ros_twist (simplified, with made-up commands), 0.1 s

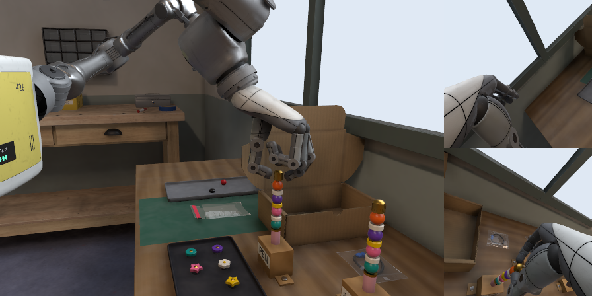R 657 -193 159, -1 -1 -100, 95 -31 -1, 8, tips 17 34 122, 19 68 124, 7 47 80, -11 44 71. L 547 460 338, 0 0 -100, -100 0 0, 104, tips 9 10 133, 25 -112 135, 6 -113 135, -11 -113 131. Camera 559 -678 323, 2 97 -23, 100 -2 0

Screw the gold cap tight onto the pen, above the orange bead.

right_twist: {linear: {x: -0.003, y: 0.000, z: 0.005}, angular: {x: -0.03, y: -0.04, z: 0.34}}
right_gripper: {position: 0.007}
right_thumb: {thumb_x: 0.000, thumb_y: 0.000, thumb_z: 0.000}
right_index: {index_x: 0.000, index_y: 0.000, index_z: 0.000}
right_middle: {middle_x: 0.000, middle_y: 0.000, middle_z: 0.000}
right_ring: {ring_x: 0.000, ring_y: 0.000, ring_z: 0.000}
left_twist: {linear: {x: 0.000, y: 0.000, z: 0.000}, angular: {x: 0.00, y: 0.00, z: 0.00}}
left_gripper: {position: 0.104}
left_thumb: {thumb_x: 0.000, thumb_y: 0.000, thumb_z: 0.000}
left_index: {index_x: 0.000, index_y: 0.000, index_z: 0.000}
left_middle: {middle_x: 0.000, middle_y: 0.000, middle_z: 0.000}
left_ring: {ring_x: 0.000, ring_y: 0.000, ring_z: 0.000}
